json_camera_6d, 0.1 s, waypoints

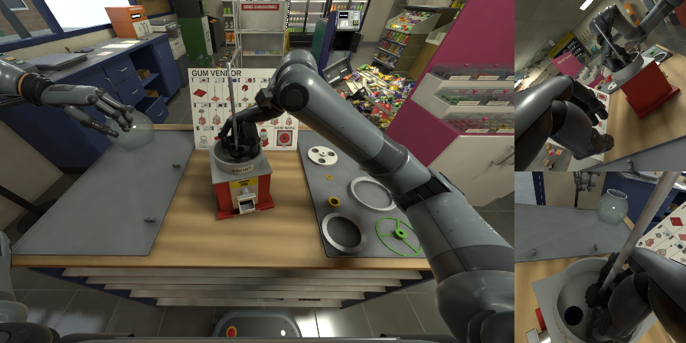R -49 -47 447, -16 87 47, -78 -40 48, 18, tips 17 22 108, 26 69 109, 6 44 69, -13 42 61. L -362 -111 448, 40 58 71, -89 42 16, 23, tips 17 -27 124, 25 -66 124, 6 -67 124, -13 -40 66. Base. Head 0 46. Camera 455, 0 -70 -72
{"right": {"position": [-0.049, -0.047, 0.447], "rotation": [-0.608, 0.284, -0.741, -0.777, -0.402, 0.484], "gripper": 0.018, "thumb": [0.017, 0.022, 0.108], "index": [0.026, 0.069, 0.109], "middle": [0.006, 0.044, 0.069], "ring": [-0.013, 0.042, 0.061]}, "left": {"position": [-0.362, -0.111, 0.448], "rotation": [0.203, 0.703, -0.682, -0.894, 0.416, 0.163], "gripper": 0.023, "thumb": [0.017, -0.027, 0.124], "index": [0.025, -0.066, 0.124], "middle": [0.006, -0.067, 0.124], "ring": [-0.013, -0.040, 0.066]}, "base": [0.000, 0.000, 0.000], "head": [0.000, 0.802]}

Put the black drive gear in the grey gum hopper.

{"right": {"position": [-0.049, -0.047, 0.447], "rotation": [-0.616, 0.286, -0.734, -0.772, -0.401, 0.492], "gripper": 0.015, "thumb": [0.017, 0.024, 0.107], "index": [0.026, 0.068, 0.109], "middle": [0.006, 0.044, 0.069], "ring": [-0.013, 0.042, 0.060]}, "left": {"position": [-0.362, -0.111, 0.448], "rotation": [0.202, 0.706, -0.679, -0.894, 0.415, 0.166], "gripper": 0.024, "thumb": [0.017, -0.026, 0.123], "index": [0.026, -0.067, 0.124], "middle": [0.006, -0.067, 0.124], "ring": [-0.013, -0.040, 0.066]}, "base": [0.001, 0.000, 0.000], "head": [0.000, 0.802]}
